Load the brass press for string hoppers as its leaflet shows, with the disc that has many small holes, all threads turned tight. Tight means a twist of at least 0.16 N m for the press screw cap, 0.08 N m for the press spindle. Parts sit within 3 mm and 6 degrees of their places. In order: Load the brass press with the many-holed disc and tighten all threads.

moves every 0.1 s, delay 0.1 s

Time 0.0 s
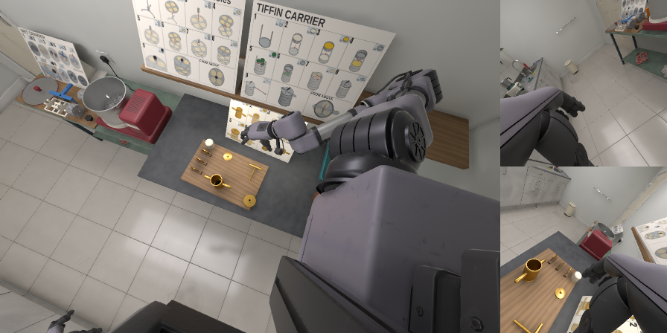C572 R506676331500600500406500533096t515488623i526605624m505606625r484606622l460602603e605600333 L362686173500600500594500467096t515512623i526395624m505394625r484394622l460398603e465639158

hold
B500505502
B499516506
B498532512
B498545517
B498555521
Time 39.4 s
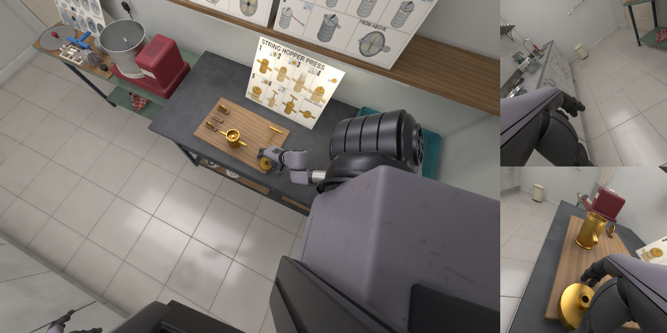C572 R522716326486598489437499577086t515496625i525597626m505597625r489540566l473537560e607629280 L361686178500600500593500464096t515512623i526395624m505394625r484394622l460398603e464639161

Rt500509499i499492499m500489500
Rt500510500i499491500m500488501
Rt500505500i499495500m500495500
Rt500506500i499494500m500499500
Rt500507500i500497500m500497499r500500499
Rt500513500i500494500m500493499r500500497l500500498
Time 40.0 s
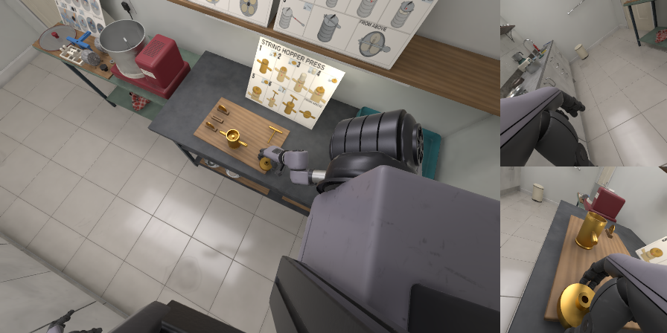C572 R522716326486598489437500577066t515507624i524587625m505588625r489540565l473537559e607629280 L361686178500600500593500464096t515512623i526395624m505394625r484394622l460398603e464639161

Rt501518499i499491500m500490499
Rr500500497l500500497
R500496500t501518499i499490500m500490499r500500497
R500488500l500500498
R496479503500495500500r500500497l500500498
R491473508500486500500
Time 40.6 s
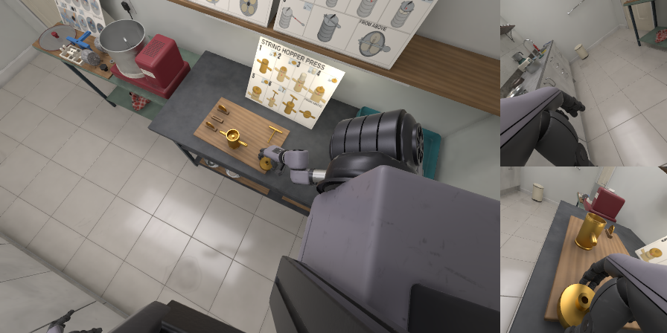C572 R522713326486598489436500577063t515507624i524586625m505586625r489540561l473537556e609627283 L361686177500600500593500464096t515512623i526395624m505394625r484394622l460398603e464639161

R485469512500477501500t501519499r500501497l500500498
R481466515500471500500
R477467516500467500500r500501498l500501498
R476470516500465500500
R477475516500465500500
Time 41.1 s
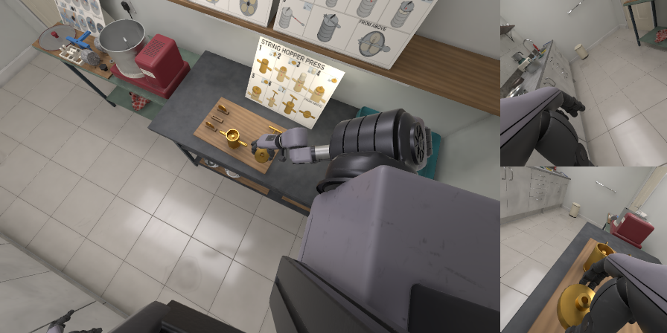C572 R514699332492598485411500545063t514507625i524586625m505586625r488541557l473538553e611617310 L361686177500600500593500464096t515512623i526395624m505394625r484394622l460398603e464639161

R478480515500466500500r500501499l500501499
R478483515500468500500
R479485516500469500500
R479487516500470500500t502519498r500501500l500501499
R479488515499469500500
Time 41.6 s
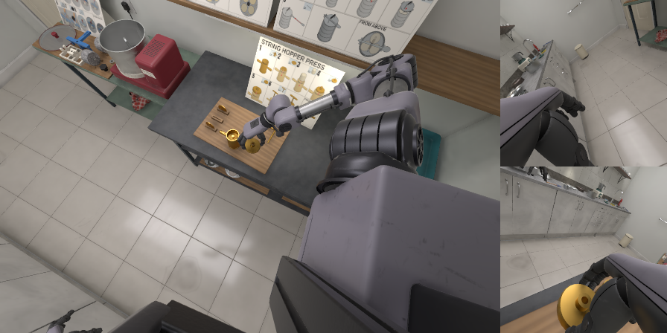C572 R503689340502599483401500485063t514507625i524586625m505586625r488542556l472539552e594597346 L361686178500600500593500464096t515512623i526395624m505394625r484394622l460398603e464639161

R477489514499466500500
R476491515499465500500
R476494515500466500500
R476498514500466499500
R476503514500465499500
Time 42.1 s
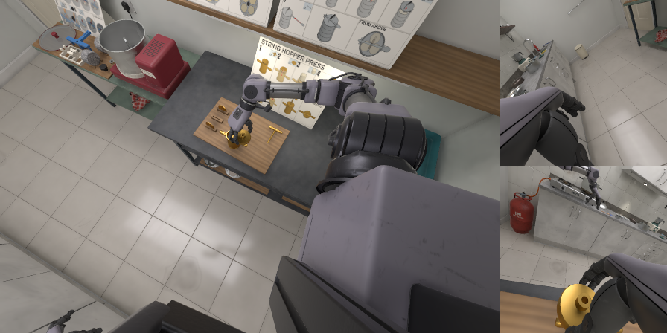C572 R491683349511599488432499427063t515508624i524586625m505586625r488543556l472540551e569623341 L361686177500600500593500464096t515512623i526395624m505394625r484394622l460398603e464639161

R476507514500465499500
R478509513500468499500
R484512508500476499500
R490513503501486498500
R496509501501494498500
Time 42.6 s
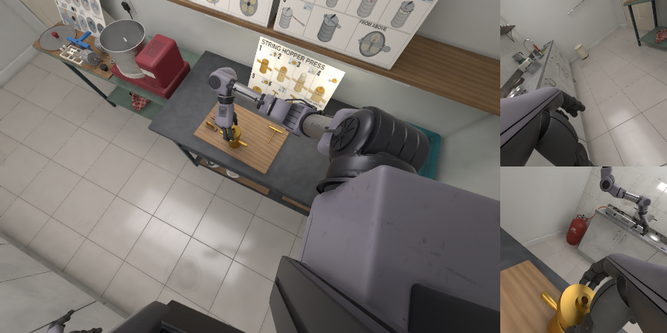C572 R482688355515599495478498403063t515508624i524586625m505586625r488543556l472540551e537633333 L361686178500600500593500464096t515512623i526395624m505394625r484394622l460398603e464639161

hold
hold
hold
R500504498502500499500
R500508498502500498500
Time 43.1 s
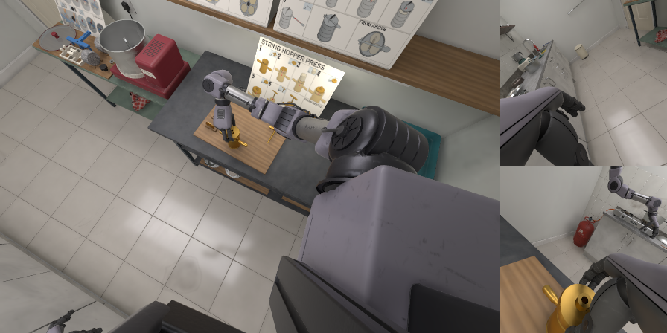C572 R481689356517598496481500402063t515508624i524586625m505586625r488543556l472540551e535634331 L361686177500600500593500464096t515512623i526395624m505394625r484394622l460398603e464639161

R500509499502500498500
R499507500
R500506500
R500505500500502500500
R500504500500510500500
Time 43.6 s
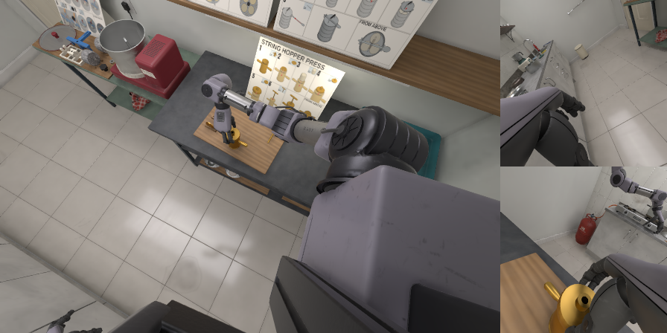C572 R481693355519598498481502402063t515507624i524585625m505586625r488543556l472540551e533635330 L361686178500600500593500464096t515512623i526395624m505394625r484394622l460398603e464639161

R501503500500521500500
R501503501500534500500
R501503501500544500500
R502503501500551501500
R503503501500556501500
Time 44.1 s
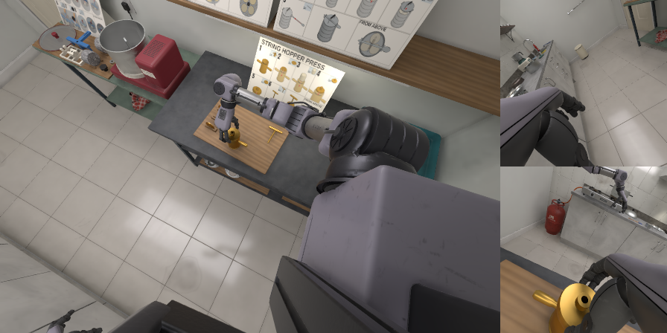C572 R481694355516598489433503426063t516507624i524586625m505586625r488543556l472540551e554633334 L361686178500600500593500464096t515512623i526395624m505394625r484394622l460398603e464639161

R503503501501558501500
R503503501501556501500
R503503500500555501500
R503503499500555501500
R503503499501556501500
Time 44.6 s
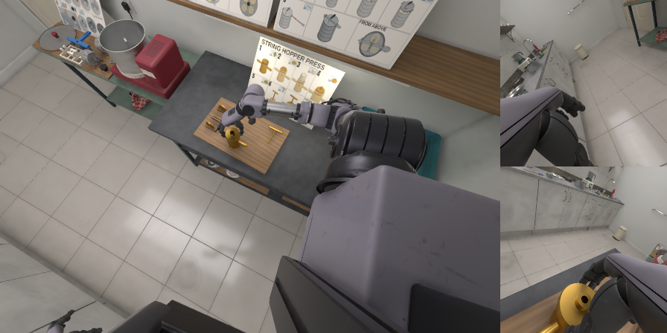C572 R481694356499598481402503517063t516507624i524586625m505586625r488543556l472540551e579631327 L361686178500600500593500464096t515512623i526395624m505394625r484394622l460398603e464639161

R502503498501557501500
R502503498501556501500
R502503498501557501500
R502503498501558500500t499519499i500491500m500492500
R501503498501558500500
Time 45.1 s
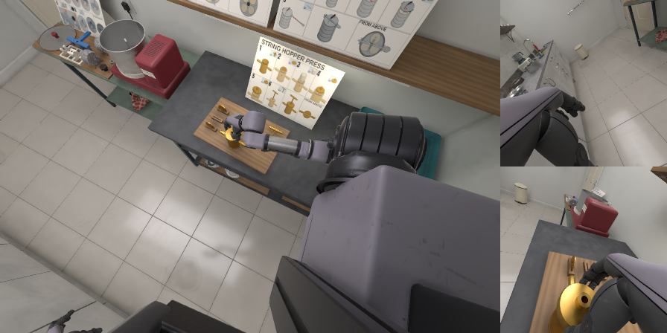C572 R481694355482598492463501593063t516507624i524586625m505586625r488543556l472540551e571647298 L361686177500600500593500464096t515512623i526395624m505394625r484394622l460398603e464639161

R501503498501557499500
R501503497501556499500
R501503497501555499500
R501503497501551499500
R501503498500542499500
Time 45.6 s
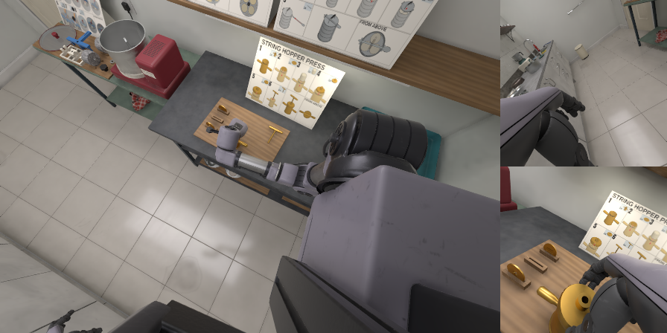C572 R481694355482598509551501586063t514507624i524586626m505586626r488543556l472540551e547652287 L361686178500600500593500464096t515512623i526395624m505394625r484394622l460398603e464639161

R501502498500530499500
R501502498500518499500
hold
Rt502518499m500490499
hold
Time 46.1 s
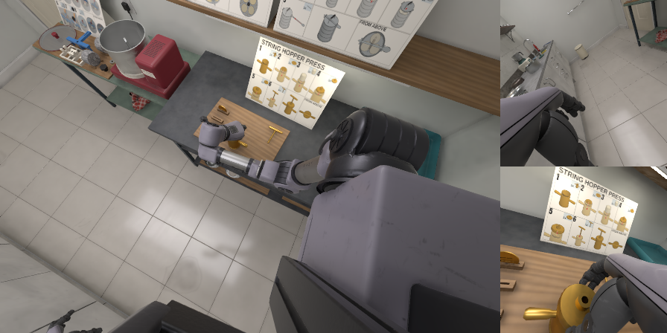C572 R481694355488598516585501553063t514508624i524586626m505587626r488543556l472540551e534651290 L361686178500600500593500464096t515512623i526395624m505394625r484394622l460398603e464639161

hold
R501503499t501511500i500495500m500494500
Rt500502500i500499500m500499500
Rt499500500i500501500m500501500
Rt499500500
Rt499500500i500501500m500501500
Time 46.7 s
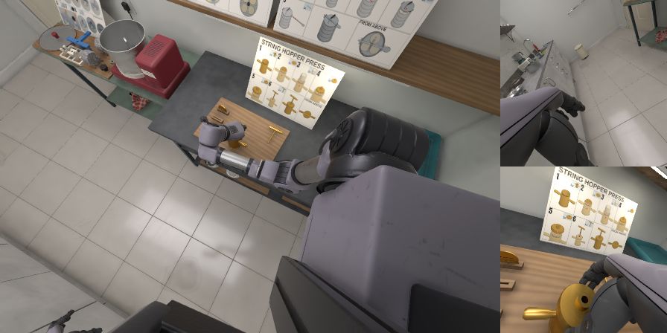C572 R481694355489598516585501553067t515506624i524587626m505588626r488543556l472540551e534651290 L361686178500600500593500464096t515512623i526395624m505394625r484394622l460398603e464639161

Rt499500500i500501500m500501500
Rt500497500i500504500m500504500
Rt500494500i501507500m500506500r500498504l500499503
Ri500505500m500504500r500497506l500499504
Rt500497500i500501500r500498507l500499505
R500500500500496500500t501500500i500499500r500499505l500499505
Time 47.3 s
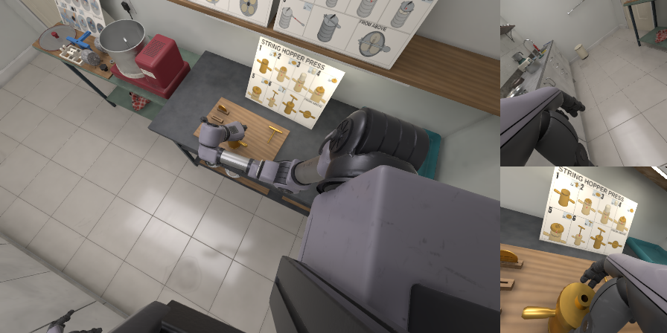C572 R481695355489598516585501553078t514500624i525594626m505593626r488541560l473539553e534651290 L361686178500600500593500464096t515512623i526395624m505394625r484394622l460398603e464639161

R500500500500487500500r500500504l500499504
R501500501500475500500l500499503
R502500502499463500500
R502500502499454500500
R502500503500447501500
